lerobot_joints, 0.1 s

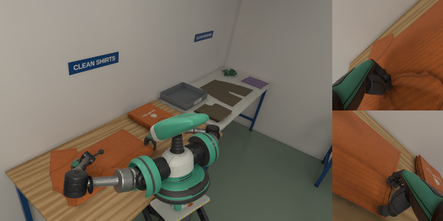R joints 74 61 -74 126 -135 67 -125, 493 -146 823, 0 0 -100, 97 23 0, 67, tips 15 6 125, 21 88 125, 4 87 125, -12 88 122, -27 88 109. L joints -15 106 7 121 54 -47 71, 497 362 825, -1 1 -100, -97 -23 1, 0, tips 14 -40 125, 22 -51 126, 2 -47 125, -12 -47 122, -28 -49 110. Torso joints 181. Base. Camera -589 691 1964, 65 -57 -51, -60 -79 11
{"right_j1.pos": 74.1, "right_j2.pos": 61.3, "right_j3.pos": -74.2, "right_j4.pos": 126.0, "right_j5.pos": -135.4, "right_j6.pos": 67.2, "right_j7.pos": -124.6, "right_grip.pos": 70, "right_thumb_x.pos": 15.3, "right_thumb_y.pos": 5.7, "right_thumb_z.pos": 124.6, "right_index_x.pos": 20.9, "right_index_y.pos": 87.6, "right_index_z.pos": 125.2, "right_middle_x.pos": 3.6, "right_middle_y.pos": 87.3, "right_middle_z.pos": 125.3, "right_ring_x.pos": -12.4, "right_ring_y.pos": 87.8, "right_ring_z.pos": 121.6, "right_little_x.pos": -26.9, "right_little_y.pos": 88.4, "right_little_z.pos": 109.4, "left_j1.pos": -14.9, "left_j2.pos": 106.3, "left_j3.pos": 7.5, "left_j4.pos": 121.3, "left_j5.pos": 53.8, "left_j6.pos": -46.8, "left_j7.pos": 71.0, "left_grip.pos": 0, "left_thumb_x.pos": 13.8, "left_thumb_y.pos": -39.6, "left_thumb_z.pos": 125.0, "left_index_x.pos": 21.8, "left_index_y.pos": -50.8, "left_index_z.pos": 125.8, "left_middle_x.pos": 2.2, "left_middle_y.pos": -47.2, "left_middle_z.pos": 125.3, "left_ring_x.pos": -12.4, "left_ring_y.pos": -46.6, "left_ring_z.pos": 121.9, "left_little_x.pos": -28.0, "left_little_y.pos": -49.3, "left_little_z.pos": 109.6, "t1.pos": 180.9, "forward.pos": 0.0, "left.pos": 0.0, "turn_left.pos": 0.0}

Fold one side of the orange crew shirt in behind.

{"right_j1.pos": 74.1, "right_j2.pos": 61.3, "right_j3.pos": -74.2, "right_j4.pos": 126.0, "right_j5.pos": -135.4, "right_j6.pos": 67.2, "right_j7.pos": -124.6, "right_grip.pos": 70, "right_thumb_x.pos": 15.2, "right_thumb_y.pos": 5.6, "right_thumb_z.pos": 124.6, "right_index_x.pos": 20.8, "right_index_y.pos": 87.8, "right_index_z.pos": 125.2, "right_middle_x.pos": 3.6, "right_middle_y.pos": 87.5, "right_middle_z.pos": 125.3, "right_ring_x.pos": -12.4, "right_ring_y.pos": 88.0, "right_ring_z.pos": 121.7, "right_little_x.pos": -27.2, "right_little_y.pos": 90.5, "right_little_z.pos": 109.4, "left_j1.pos": -17.0, "left_j2.pos": 107.0, "left_j3.pos": 8.6, "left_j4.pos": 120.7, "left_j5.pos": 53.2, "left_j6.pos": -46.0, "left_j7.pos": 72.0, "left_grip.pos": 0, "left_thumb_x.pos": 17.8, "left_thumb_y.pos": -64.1, "left_thumb_z.pos": 113.5, "left_index_x.pos": 19.8, "left_index_y.pos": -38.3, "left_index_z.pos": 119.8, "left_middle_x.pos": 4.2, "left_middle_y.pos": -43.7, "left_middle_z.pos": 122.3, "left_ring_x.pos": -12.9, "left_ring_y.pos": -51.6, "left_ring_z.pos": 122.4, "left_little_x.pos": -29.0, "left_little_y.pos": -53.3, "left_little_z.pos": 110.1, "t1.pos": 180.9, "forward.pos": 0.0, "left.pos": 0.0, "turn_left.pos": 0.0}
